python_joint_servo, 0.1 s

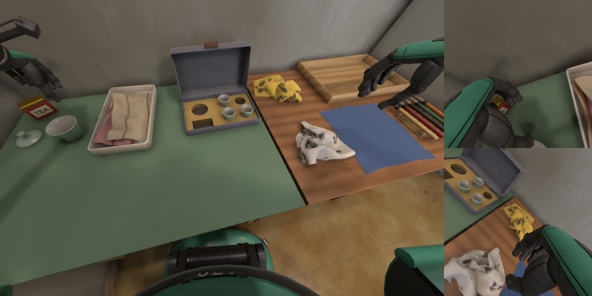R joints 112 103 -80 124 99 -69 0, 433 -372 208, 0 0 -100, 93 37 0, 30, tips 15 24 124, 21 69 126, 4 70 125, -13 70 121, -28 72 109. L joints 109 75 -94 91 63 -66 52, 603 474 126, 0 0 -100, -87 -50 0, 57, tips 15 -10 124, 24 -82 125, 6 -83 125, -10 -40 66, -22 -39 59. Torso joints 158. Base. Head -4 44. Camera 181 -6 423, 53 -5 -85, -7 -100 2
right.servo_j([1.960, 1.806, -1.394, 2.163, 1.721, -1.208, -0.002])
right.gripper.move(0.030)
right.move_thumb(0.015, 0.024, 0.124)
right.move_index(0.021, 0.069, 0.126)
right.move_middle(0.004, 0.070, 0.125)
right.move_ring(-0.013, 0.070, 0.121)
right.move_little(-0.028, 0.072, 0.109)
left.servo_j([1.906, 1.311, -1.645, 1.588, 1.101, -1.152, 0.900])
left.gripper.move(0.057)
left.move_thumb(0.015, -0.010, 0.124)
left.move_index(0.024, -0.082, 0.125)
left.move_middle(0.006, -0.083, 0.125)
left.move_ring(-0.010, -0.040, 0.066)
left.move_little(-0.022, -0.039, 0.059)
torso.move(0.158)
base.move(0.000, 0.000, 0.000)
head.move(-0.069, 0.768)

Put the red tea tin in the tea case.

right.servo_j([1.960, 1.806, -1.394, 2.162, 1.721, -1.208, -0.003])
right.move_little(-0.027, 0.072, 0.109)
left.servo_j([1.883, 1.285, -1.631, 1.451, 1.097, -1.127, 0.873])
left.move_thumb(0.015, -0.011, 0.124)
left.move_ring(-0.010, -0.040, 0.065)
left.move_little(-0.021, -0.039, 0.059)
head.move(-0.066, 0.768)
